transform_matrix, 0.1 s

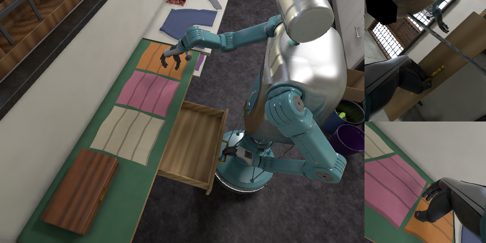R 577 -69 893, 0 0 -100, 100 0 0, 43, tips 15 18 124, 21 76 125, 4 76 125. L 189 221 682, 79 0 -62, -62 -1 -79, 0, tips 15 -40 123, 20 -50 124, 5 -50 124. Base. Camera 310 730 1696, 12 -52 -85, -96 -29 4
right matrix: 0.001 1.000 -0.004 0.577 1.000 -0.001 0.000 -0.069 0.000 -0.004 -1.000 0.893; gripper: 0.043; thumb: 0.015 0.018 0.124; index: 0.021 0.076 0.125; middle: 0.004 0.076 0.125
left matrix: 0.004 -0.616 0.788 0.189 -1.000 -0.007 0.000 0.221 0.005 -0.788 -0.616 0.682; gripper: 0.000; thumb: 0.015 -0.040 0.123; index: 0.020 -0.050 0.124; middle: 0.005 -0.050 0.124
base: 0.000 0.000 0.000

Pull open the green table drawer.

right matrix: 0.001 1.000 -0.003 0.576 1.000 -0.001 0.000 -0.069 0.000 -0.003 -1.000 0.893
left matrix: 0.003 -0.616 0.788 0.187 -1.000 -0.004 0.001 0.222 0.002 -0.788 -0.616 0.687; thumb: 0.015 -0.039 0.123; index: 0.020 -0.049 0.124; middle: 0.004 -0.050 0.124
